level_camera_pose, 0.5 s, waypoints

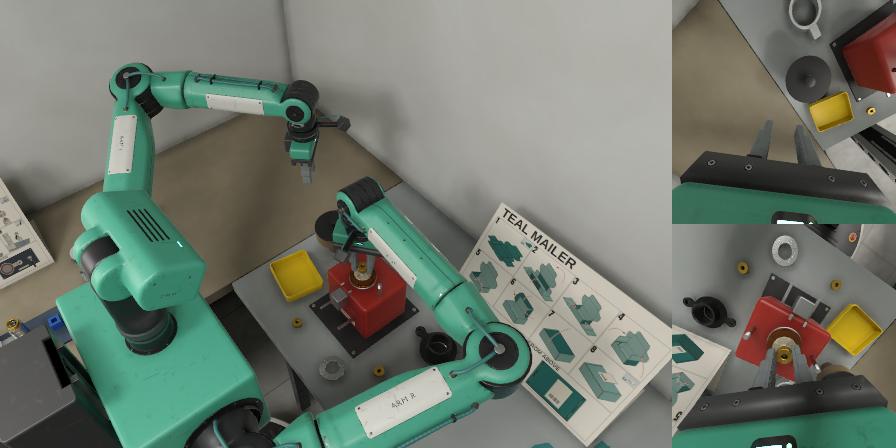R 10 963 702, 0 100 -1, -97 0 26, 23. L -111 921 952, 0 100 0, -14 0 -99, 32. Base. Camera 1142, -4 76 65, 100 5 0
R502741426500600499403500526023 L472730488500600500486500401032 B500500500

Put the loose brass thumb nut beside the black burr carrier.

R502739426500600500404500473000
